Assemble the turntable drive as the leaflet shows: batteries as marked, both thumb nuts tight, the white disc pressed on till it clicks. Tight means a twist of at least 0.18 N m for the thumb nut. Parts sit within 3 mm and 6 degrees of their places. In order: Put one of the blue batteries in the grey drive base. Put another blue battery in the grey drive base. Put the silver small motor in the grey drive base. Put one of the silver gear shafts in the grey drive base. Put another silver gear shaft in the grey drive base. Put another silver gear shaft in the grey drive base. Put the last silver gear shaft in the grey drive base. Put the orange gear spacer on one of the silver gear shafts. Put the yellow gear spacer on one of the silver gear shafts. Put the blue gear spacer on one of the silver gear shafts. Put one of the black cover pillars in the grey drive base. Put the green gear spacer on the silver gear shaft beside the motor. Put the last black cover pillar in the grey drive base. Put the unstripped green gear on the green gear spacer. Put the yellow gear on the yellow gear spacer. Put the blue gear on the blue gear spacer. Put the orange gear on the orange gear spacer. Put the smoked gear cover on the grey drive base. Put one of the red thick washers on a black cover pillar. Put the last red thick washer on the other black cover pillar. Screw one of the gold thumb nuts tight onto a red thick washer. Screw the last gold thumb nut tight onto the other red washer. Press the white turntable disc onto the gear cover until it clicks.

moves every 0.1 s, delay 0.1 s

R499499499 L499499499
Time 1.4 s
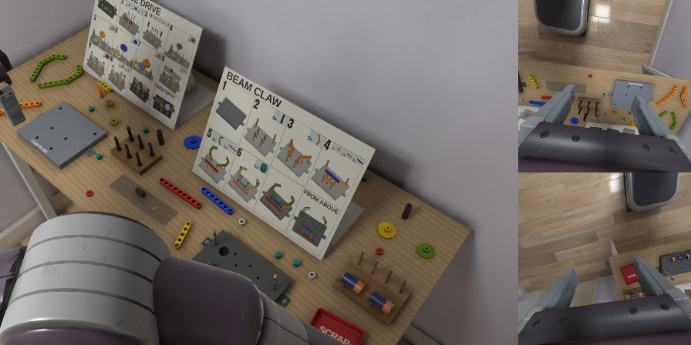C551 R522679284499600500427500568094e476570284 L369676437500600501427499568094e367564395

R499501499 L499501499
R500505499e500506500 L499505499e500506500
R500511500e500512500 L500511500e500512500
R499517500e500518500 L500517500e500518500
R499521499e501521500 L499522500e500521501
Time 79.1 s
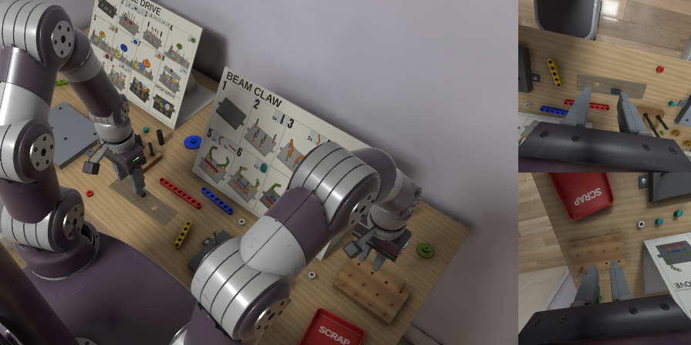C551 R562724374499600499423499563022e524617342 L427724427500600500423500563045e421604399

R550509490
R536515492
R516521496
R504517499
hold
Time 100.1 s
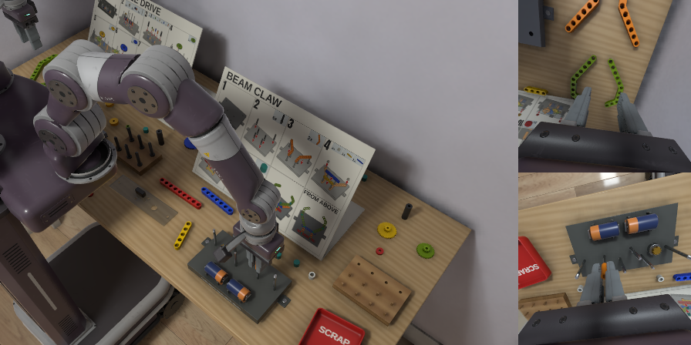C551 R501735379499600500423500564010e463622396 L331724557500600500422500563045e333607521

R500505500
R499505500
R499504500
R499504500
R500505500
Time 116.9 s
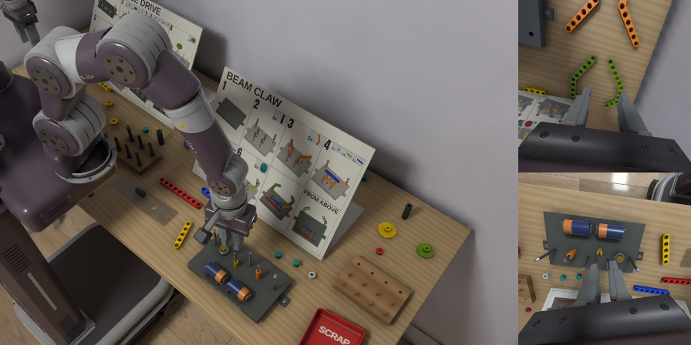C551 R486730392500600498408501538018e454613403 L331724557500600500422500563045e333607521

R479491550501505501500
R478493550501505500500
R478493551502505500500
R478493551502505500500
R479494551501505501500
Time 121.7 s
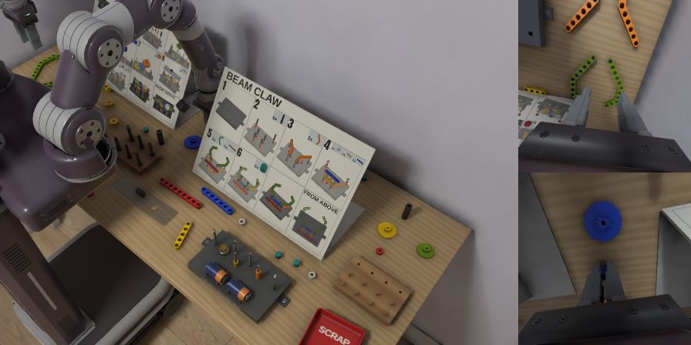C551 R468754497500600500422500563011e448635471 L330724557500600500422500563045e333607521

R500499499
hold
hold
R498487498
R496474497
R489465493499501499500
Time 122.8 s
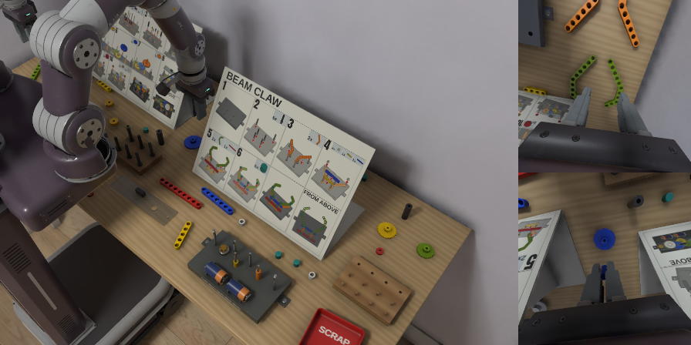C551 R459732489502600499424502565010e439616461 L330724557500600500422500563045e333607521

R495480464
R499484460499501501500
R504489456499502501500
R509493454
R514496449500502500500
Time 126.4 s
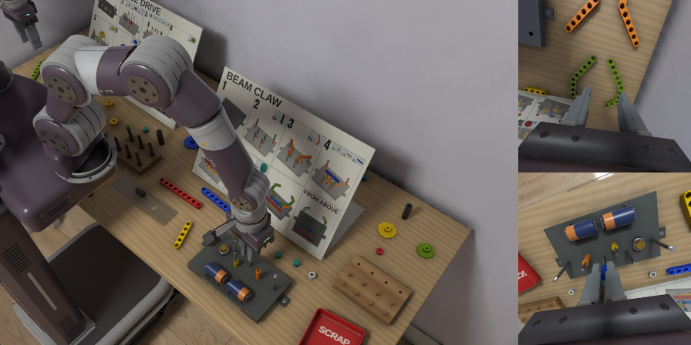C551 R496737386500600500430500571010e462620399 L331724557500600500422500563045e333607521

R500505500
R500504500
R499504500
R499505500
R500505500
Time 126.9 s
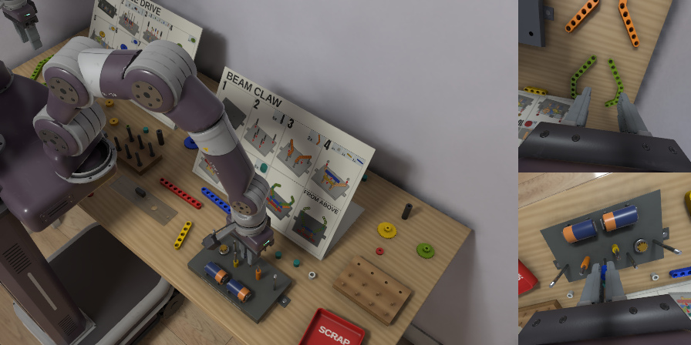C551 R496740386500600500430500571010e463622399 L331724557500600500422500563045e333607521

R500505500
R499505500
R499505500
R499504500
R500504500
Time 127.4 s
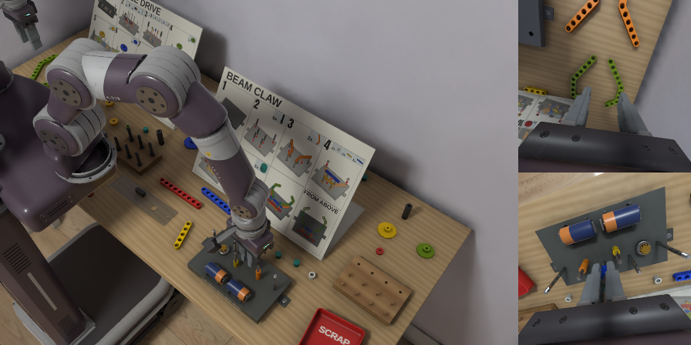C551 R496743386500600500430500571010e465624398 L331724557500600500422500563045e333607521

R500505500
R500505500
R499505500
R499505500
R499505500
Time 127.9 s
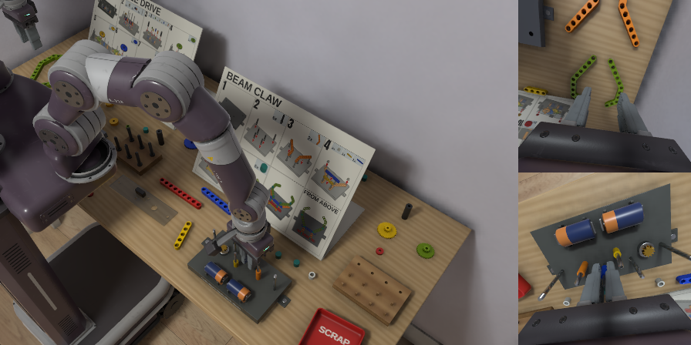C551 R496746386500600500430500571010e466626398 L331724557500600500422500563045e333607521

R500505499
R500504499
R500504500
hold
R500499500
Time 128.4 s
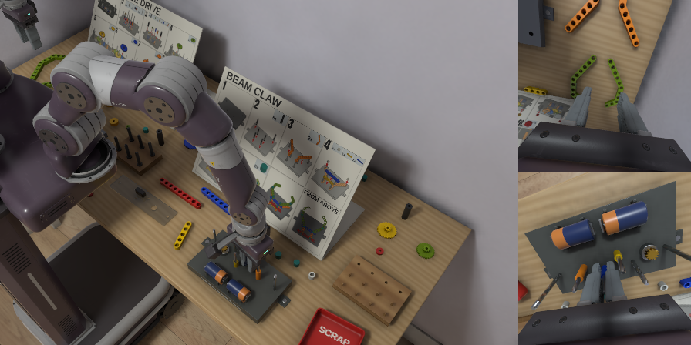C551 R496748386500600500430500571010e467629397 L331724557500600500422500563045e333607521

hold
hold
hold
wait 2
R499499500500500500515
R499498500500500500508
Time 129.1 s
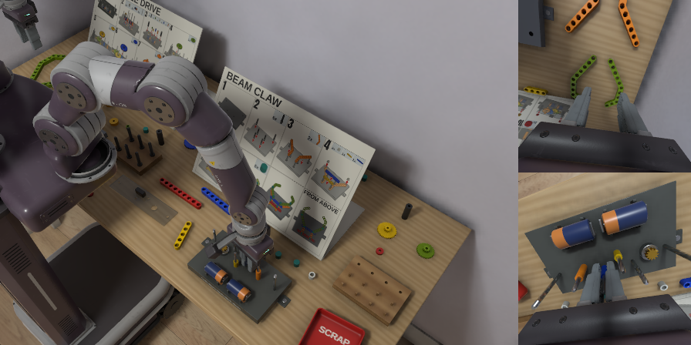C551 R496748386500600500430500571010e467629397 L331724557500600500422500563045e333607521

R499488500
R500476500
R499462500
R498453502500500501500
R494453512
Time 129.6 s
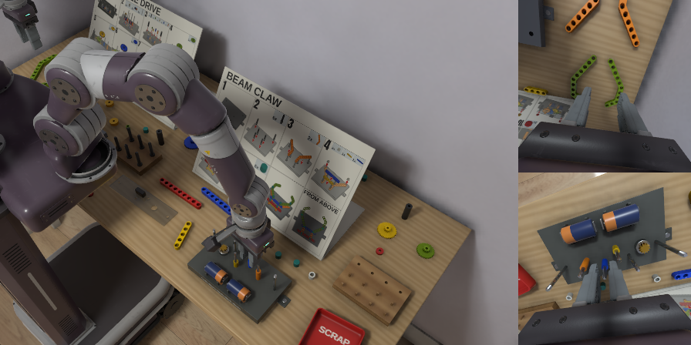C551 R496739386500600500430500571018e463622399 L331724557500600500422500563045e333607521

R489458524500500501512
R483474536
R480490545
R478500550
R478504550
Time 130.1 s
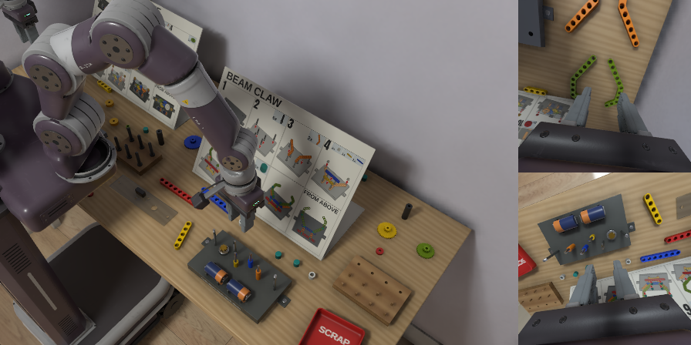C551 R490722400500600499430501571030e451608410 L330724557500600500422500563045e333607521

R478505550
R477505551
R477505551
R477505551
R478504549
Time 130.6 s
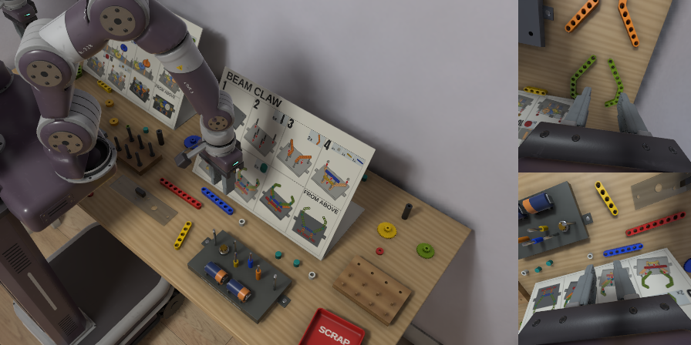C551 R479725426500600498430501572030e447606423 L331724557500600500422500563045e333607521

R479504546
R483503536
R487503525
R493501513
hold
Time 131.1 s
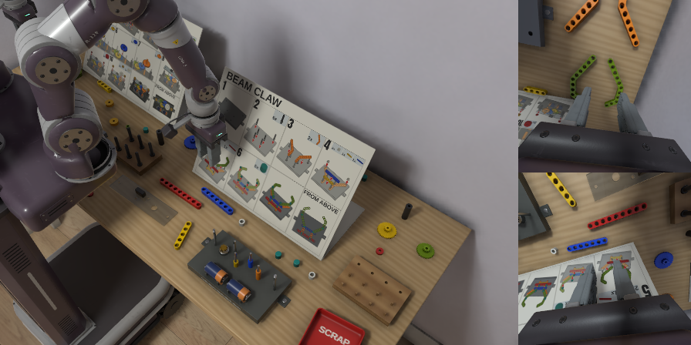C551 R470726447500600498430501571030e443606435 L331724557500600500422500563045e333607521

R499500500
R499500500501500500500
hold
hold
B500495500
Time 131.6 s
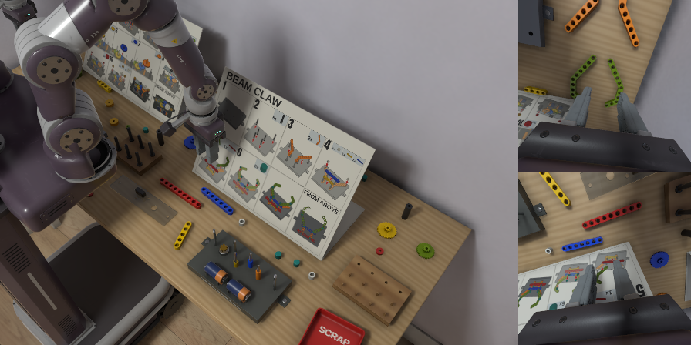C551 R469727448500600499430500571030e443606435 L331724557500600500422500563045e333607521

B500487500
B500477500
B500468500
B500460500
B500451500
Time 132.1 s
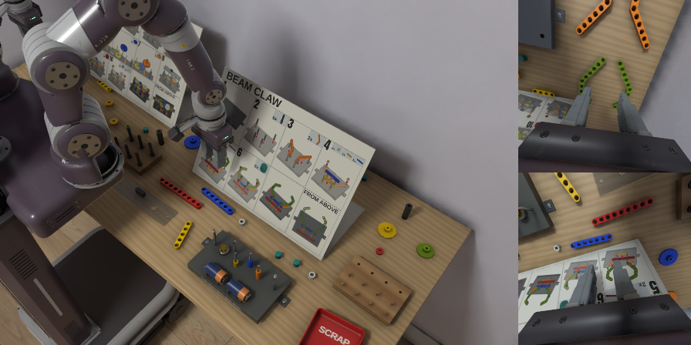C551 R476727443500600499430500571030e450606430 L337724552500600500422500563045e340607516

B500445500
R501500498 B501440500
B501435500
B500431500
B500428500
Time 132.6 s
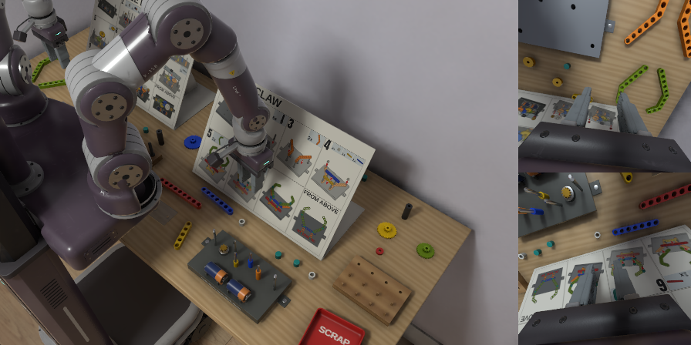C551 R499727425500600499430500571030e473606411 L360724534500600500422500563045e363607498

B500429500
B500429500
B501430499
B501433499
B500439500
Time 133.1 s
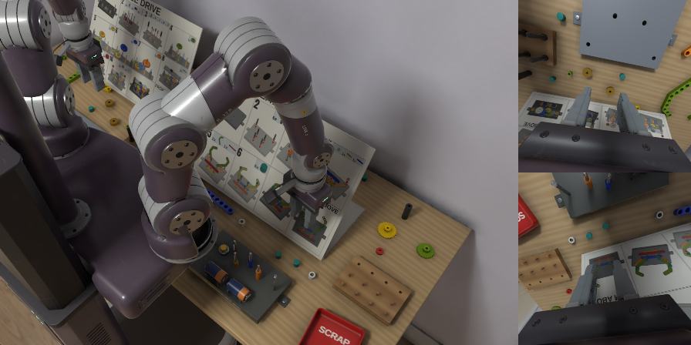C551 R528727401500600500430500571030e502606388 L390724510500600500422500563045e392607474

B500444500
B500451500
B500458500
B500466500
B500476500
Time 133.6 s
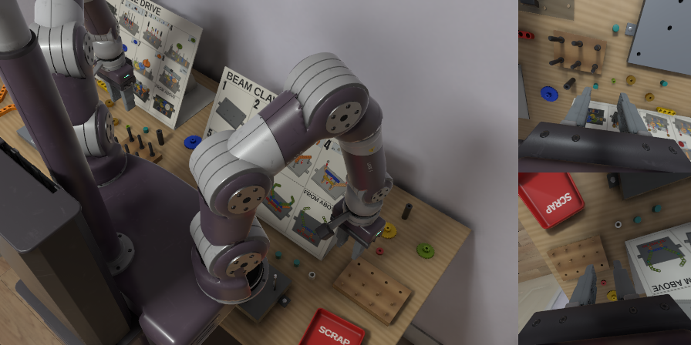C551 R551727383499600500430500572030e524606370 L412724492500600500422500563045e414607456

B500485500
hold
hold
R500499502 B500500500
R506499509
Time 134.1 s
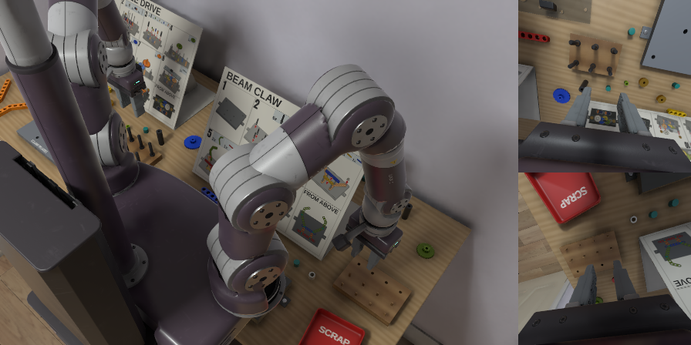C551 R556727379499600500430500571030e530606366 L418724488500600500422500563045e420607452

R515499517
R523498527
R529498536
R532498541
R533498542
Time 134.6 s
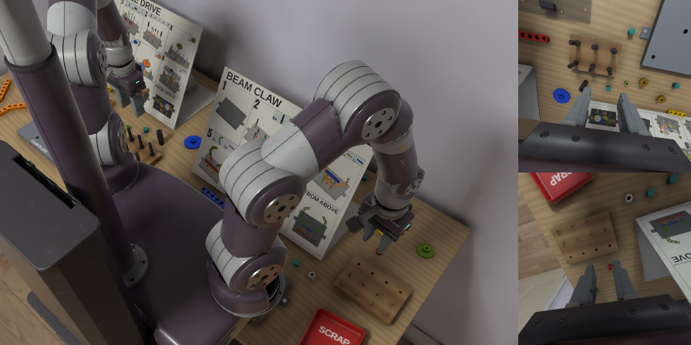C551 R565726390499600499430500572030e534609372 L418724488500600500422500563045e420607452

R534497542
R533497542
R533497542
R533499541
R528510535
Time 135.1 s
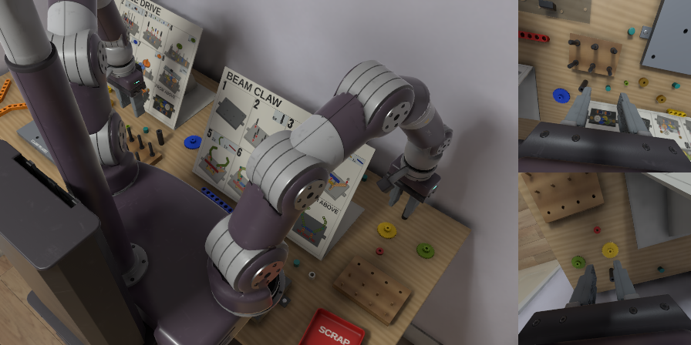C551 R582725412499600499430500572030e543619383 L418724488500600500422500563045e420607452

R521521526
R512525514
R504522505
R500513500
hold
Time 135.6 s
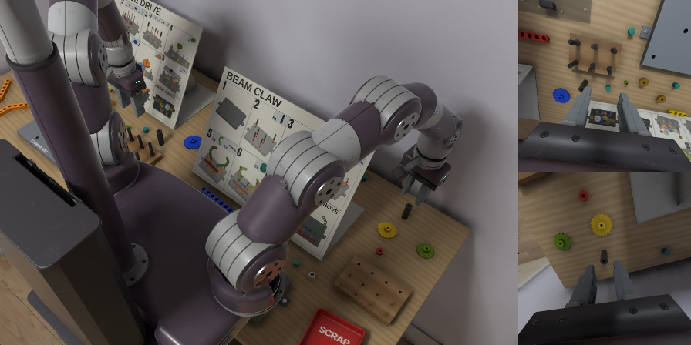C551 R592735424499600499430500572030e550633391 L418724488500600500422500563045e420607452

hold
hold
R501507499
R501515499501499500496
R501518499
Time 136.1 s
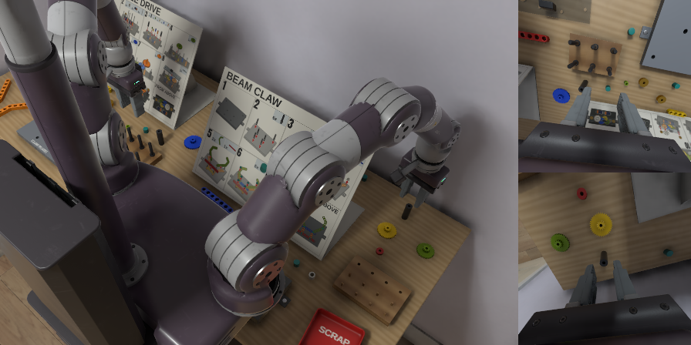C551 R592737424500600499430500572030e551634392 L417724488500600500422500563045e420607452

R500517499
R500517499
R500517499
R500515499
R500511499
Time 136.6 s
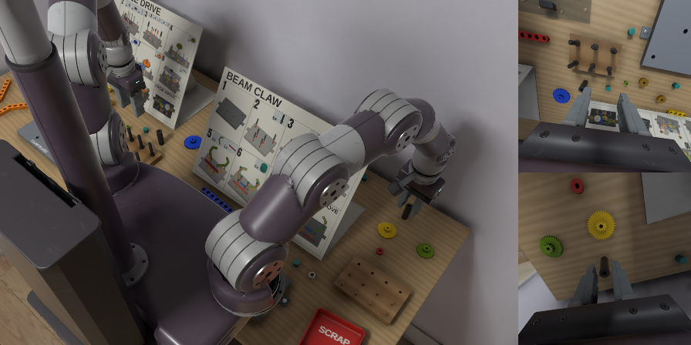C551 R592747424499600500430500571026e553641393 L418724488500600500422500563045e420607452

R499506499
hold
hold
R500499499500500500474
hold
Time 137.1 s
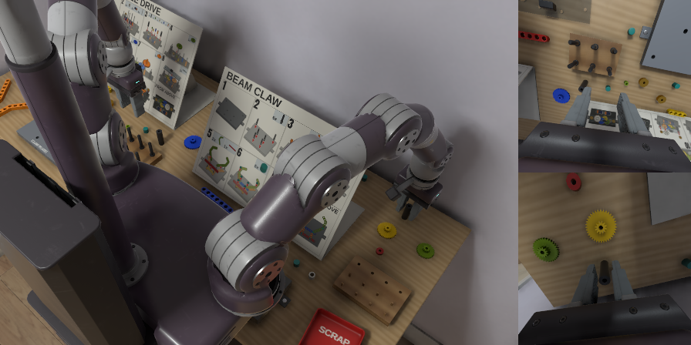C551 R592750424500600500430500571026e554643393 L418724488500600500422500563045e420607452

hold
hold
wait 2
R499487499
R497474497
R491461490
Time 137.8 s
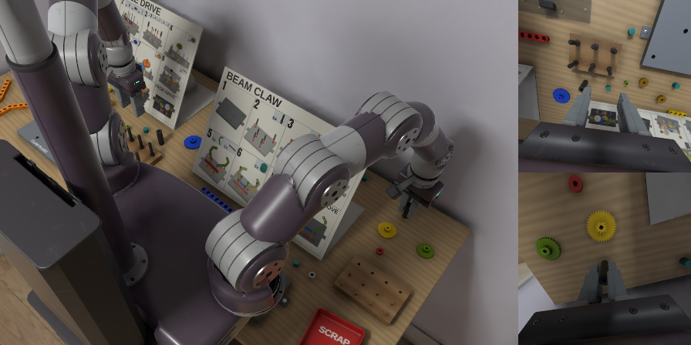C551 R592747424500600500430500571015e553642393 L418724488500600500422500563045e420607452

R485455483
R479454477
R474458472
R467469466
R463481464
